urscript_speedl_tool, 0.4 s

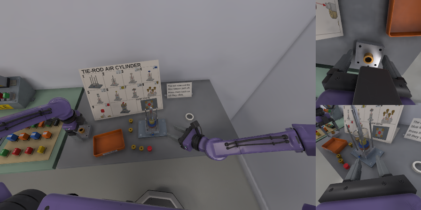R 74 584 299, -68 45 58, 65 -1 76, 44. L -412 646 337, 0 100 0, 9 0 -100, 89. Base. Head 6 51. Camera 681, 0 78 62, 100 0 0

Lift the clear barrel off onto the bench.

speedl(in_tool([0.000, 0.000, 0.000, 0.00, 0.00, 0.00]), a=5) # right
rq_move(136) # right
speedl(in_tool([0.127, 0.000, -0.129, 0.00, 0.00, 0.00]), a=5) # left
rq_move(14) # left
set_base([0.000, 0.000, 0.000])
set_head([0.00, 0.00])
